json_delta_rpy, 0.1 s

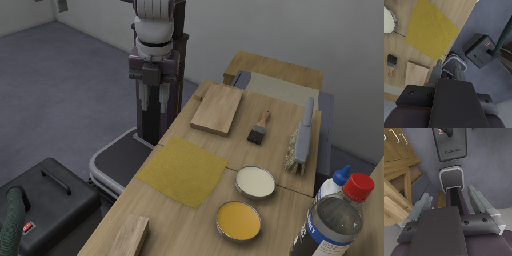R 350 19 1137, 0 0 -100, 0 -100 0, 94. L 423 454 1047, -2 0 -100, 50 -87 -1, 30. Camera 848 809 1453, -66 -39 -65, -57 82 9

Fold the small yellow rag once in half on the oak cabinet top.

{"left": {"position": {"x": 14.0, "y": 2.5, "z": -15.2}, "rotation": {"roll": 0.1, "pitch": 0.1, "yaw": 3.8}}}
